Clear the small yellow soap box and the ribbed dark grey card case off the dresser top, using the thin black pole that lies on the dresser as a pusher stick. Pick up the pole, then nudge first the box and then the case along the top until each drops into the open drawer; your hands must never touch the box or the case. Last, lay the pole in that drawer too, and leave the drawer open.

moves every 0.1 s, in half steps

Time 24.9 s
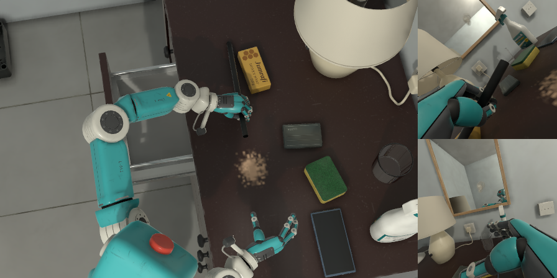C571 R537829325515528595597479490063t510492581i514569582m503570583r492570580l481569568e531843248 L529881395553583485415552490000t510470580i514466583m503468581r493473579l482457572e450843374

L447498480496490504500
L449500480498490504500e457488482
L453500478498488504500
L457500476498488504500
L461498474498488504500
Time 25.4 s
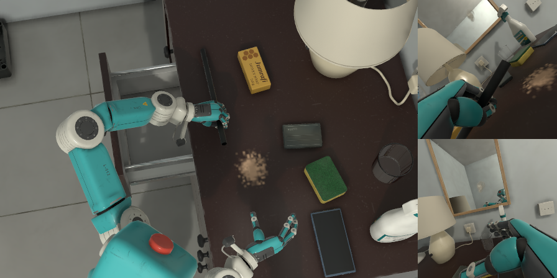C571 R537829325515528595597479490063t510492581i514569582m503570583r492570580l481569568e531843248 L514881390551585489415548479000t510470580i514466583m503468581r493473579l482457572e438839369

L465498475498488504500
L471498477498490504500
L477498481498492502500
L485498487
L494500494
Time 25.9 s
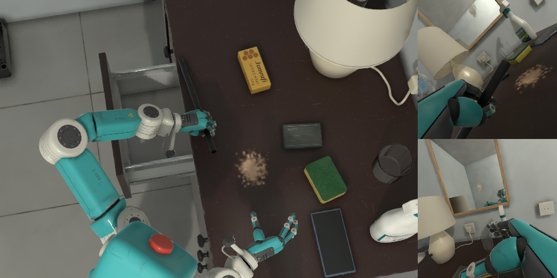C571 R537829325515528595597479490063t510492581i514569582m503570583r492570580l481569568e531843248 L508881385550586492416546471000t510470580i514466583m503468581r493473579l482457572e431837364

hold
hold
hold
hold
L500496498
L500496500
